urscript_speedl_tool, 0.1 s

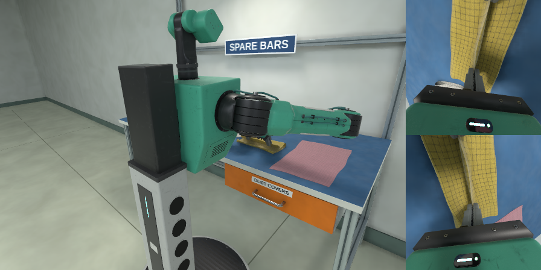R 341 500 1129, 30 91 28, 67 -41 62, 3. L 246 501 1232, 29 91 28, -66 41 -63, 2. Base. Camera 1332, -2 36 93, 100 5 0

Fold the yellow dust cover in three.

speedl(in_tool([0.000, 0.000, 0.000, 0.00, 0.00, 0.00]), a=5) # right
rq_move(193) # right
speedl(in_tool([0.000, 0.000, 0.000, 0.00, 0.00, 0.00]), a=5) # left
rq_move(194) # left
set_base([0.000, 0.000, 0.00])
